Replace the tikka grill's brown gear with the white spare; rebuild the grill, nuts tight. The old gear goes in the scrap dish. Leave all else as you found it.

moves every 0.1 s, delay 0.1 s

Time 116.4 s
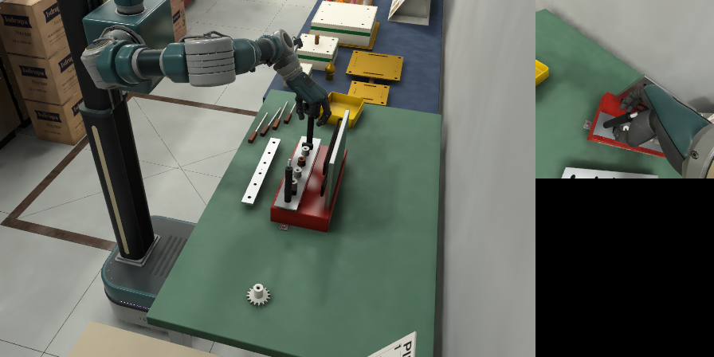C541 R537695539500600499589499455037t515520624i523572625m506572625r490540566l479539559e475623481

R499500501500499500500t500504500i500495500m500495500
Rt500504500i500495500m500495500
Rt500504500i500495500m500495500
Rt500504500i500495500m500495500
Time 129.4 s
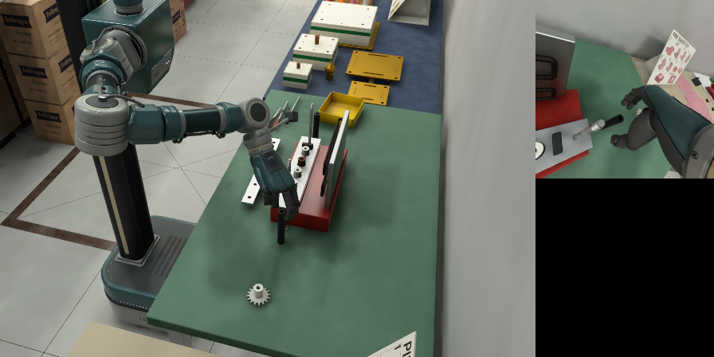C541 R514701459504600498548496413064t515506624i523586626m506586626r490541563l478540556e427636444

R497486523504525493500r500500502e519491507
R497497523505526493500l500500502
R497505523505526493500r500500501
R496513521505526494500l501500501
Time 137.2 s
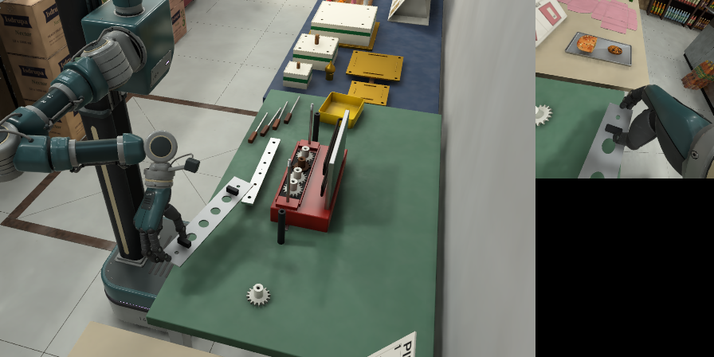C541 R452711431534594490446510417052t512512625i524576626m507582625r490543555l478541551e368657451

R484527490e489498507
R493521496e497493501
R498513500
hold
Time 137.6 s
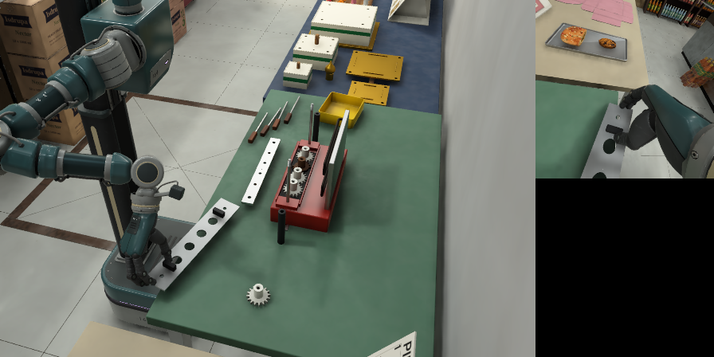C541 R445723426533594489443510418052t511512624i525576626m508582625r490543555l478541551e363656453

R500500502
hold
hold
hold
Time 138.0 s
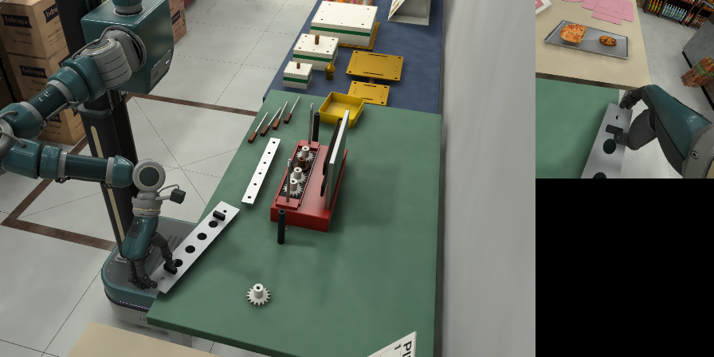C541 R445725426533594488443510418052t511512624i525576626m508582625r490543555l478541551e364656453

hold
R500497502502500498500
hold
hold
hold
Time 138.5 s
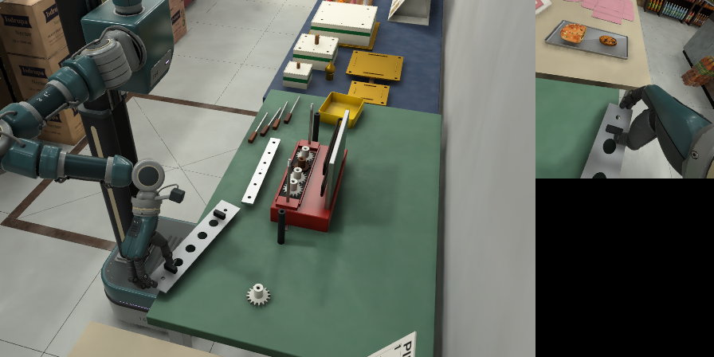C541 R445725426534593489443511418052t511512624i525576626m508582625r490543555l478541551e364656453

R500500501500500498500
R499502502500500497500
R499503502499500496500e498496502
R499504502499500495500e498492501
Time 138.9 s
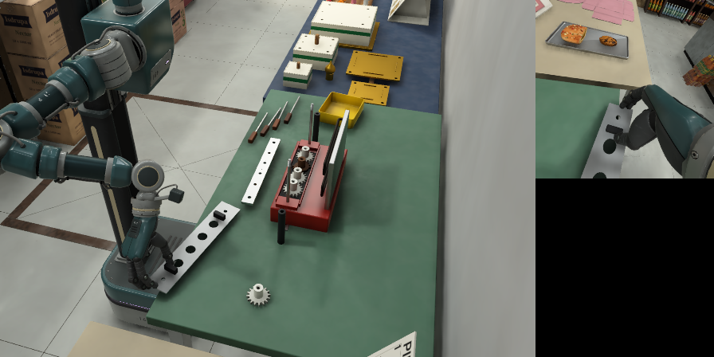C541 R445725426536593488444511418052t511512624i525576626m508582625r490543555l478541551e363656453

R499504502499500495500
R499504502500500496500t512555477m497467489
R499504501e502495500
R499505501
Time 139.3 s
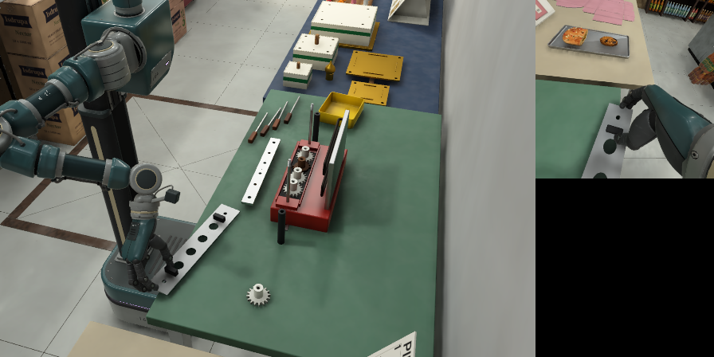C541 R445728426540590485444511418052t511512624i524576626m507582625r490543555l478541551e363653453

hold
hold
hold
R499500501500501500500t507544487i498479495m500475493
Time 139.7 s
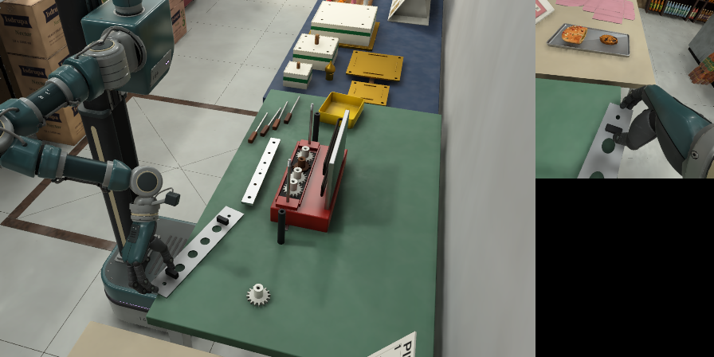C541 R445729426540590485444511418052t513512625i524576626m506582625r490543555l478541551e364652452

R500500501t502516498i499493499m500491499
Rt500499500i500501500m499500500
Rt500499500i500502500m499501500
Rt500498500i500503500m500501500
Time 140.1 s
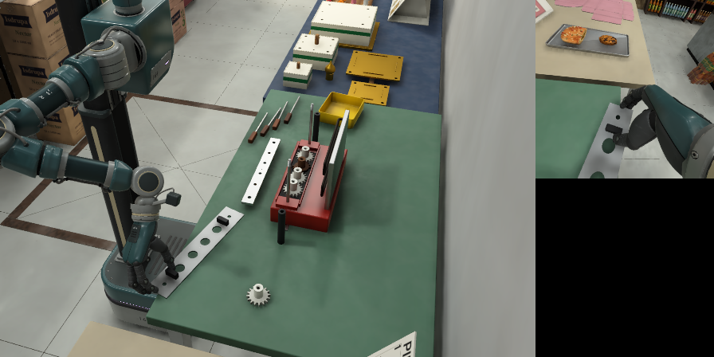C541 R445729426540590484443510418055t512510625i524576626m506584626r490543555l478541551e365652452

Rt500499500i500503500m500501500
Rt501496499i500505500m500505500r500499501l500499501
R499498501t502492499i500510500m500511499r500499502
R496489502500499500500t502495500i500508500m501509500r500498506l500499504
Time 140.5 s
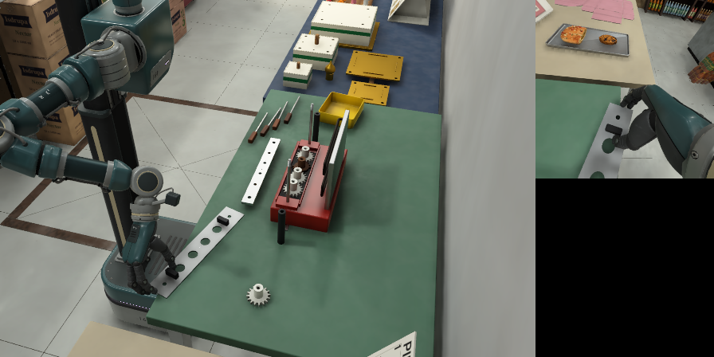C541 R445729426540590485443511418062t513507624i524581626m506588626r490543556l478541551e365652452

R495479505499498500500t502499501i500504500m501503500r500499504l501499504
R502474513499495501500m500498500r500498507l501499506
R515475523499492503500t501503500m500496500r500499505
R531481534499488505500m500495500r500499504l500500504
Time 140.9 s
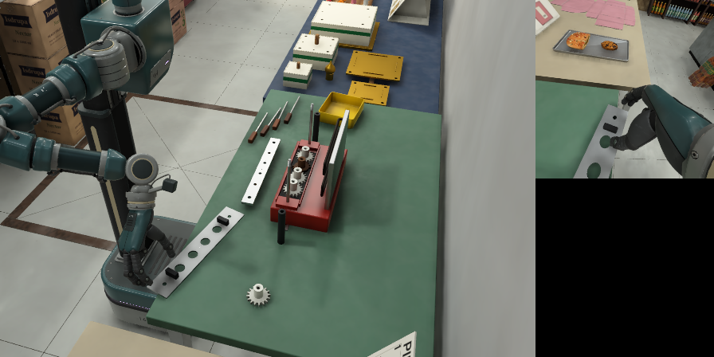C541 R445721430540591486447510415071t515504625i524587626m506593625r490540563l479539557e361651454

R542486541499485507500m500495500r500500502
R547489544499484507500
R547489545498484507500
R546489545498484507500
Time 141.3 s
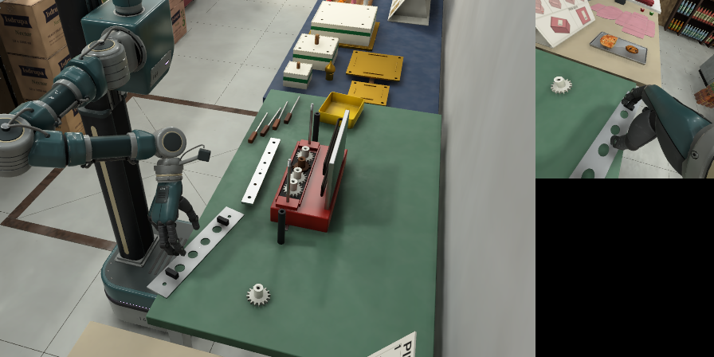C541 R462715447534594492466504406066t515506624i524587626m506588625r490540566l478539560e377650446

R545489545499484507500
R546489545499484506500
R546489546499484506500
R545488546499484507500
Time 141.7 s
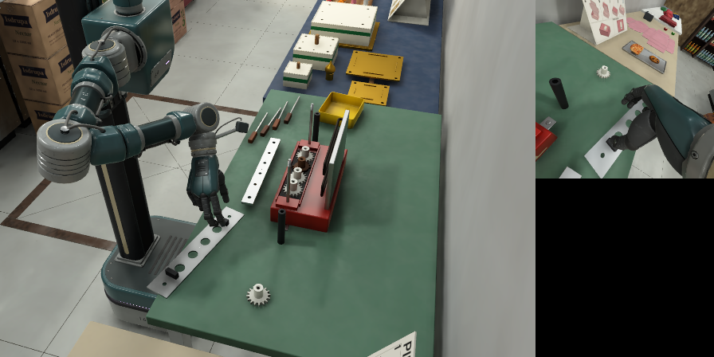C541 R481711465525597496488499401066t515506624i524587626m506588625r490540566l478539560e407650440

R545488546499483507500
R545488546499483506500
R545489545499484506500e562473525
R545489545499484507500
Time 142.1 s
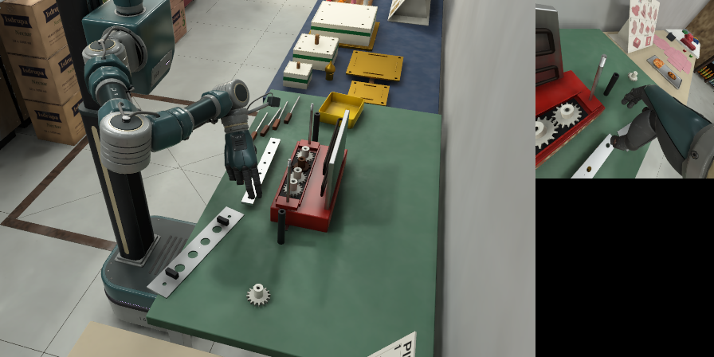C541 R500706484516599500512498401066t515506624i524587626m506588625r490540566l478539560e436648445

R546487545498484506500
R545489546499484506500
R544490545499484506500
R539497541499485506500
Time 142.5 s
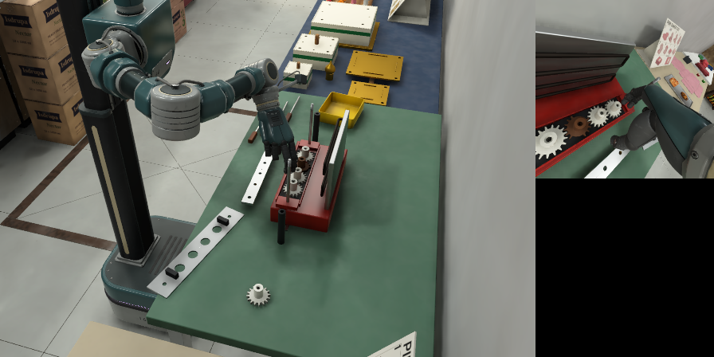C541 R519702503506600500535498406066t515506624i524587626m506588625r490540566l478539560e459639458

R532506533499488505500
R518516520500493502500
R506519507
R499514500
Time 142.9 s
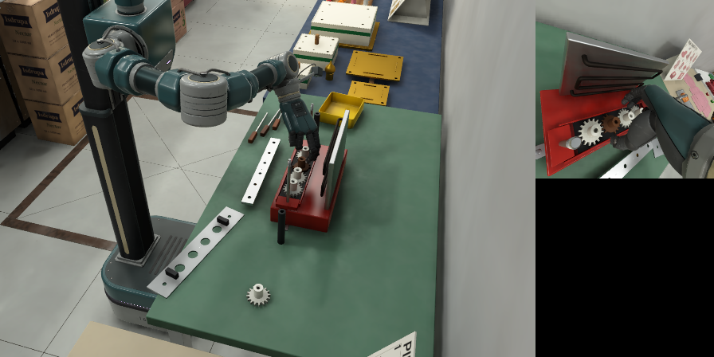C541 R530706514500600499548499412066t515506624i524587626m506588625r490540566l478539560e472640470

hold
hold
hold
R499507502t500505500i500496500m500495500
R498515502
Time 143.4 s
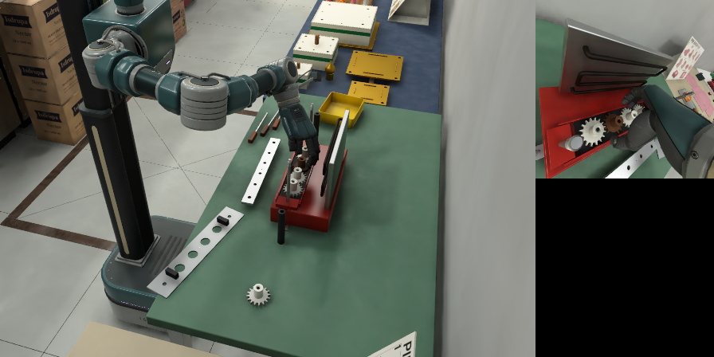C541 R530708514500600499548499412066t515506624i524587626m506588625r490540566l478539560e472641470

R498517502t500505500i500496500m500495500
R499512501t500505500i500496500m500495500
R499506501i500495500m500495500
Rt500504500i500495500m500495500
